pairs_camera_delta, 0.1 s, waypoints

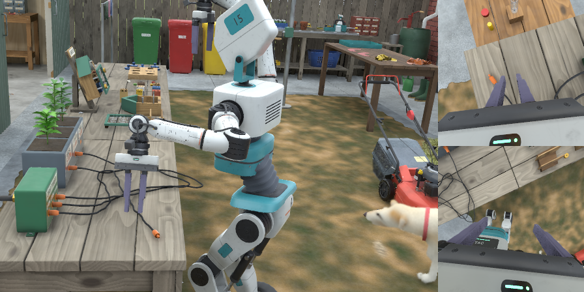R -75 -427 2260, -7 95 31, 43 -25 86, 128. L -262 192 1570, -7 100 -3, -100 -7 1, 30. Base. Camera 775, 6 -95 -31

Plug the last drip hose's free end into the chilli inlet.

R: position x=+0 y=+0 z=+0 | L: position x=+62 y=+26 z=+7 rotation rx=+1.6 ry=-24.3 rz=-8.4
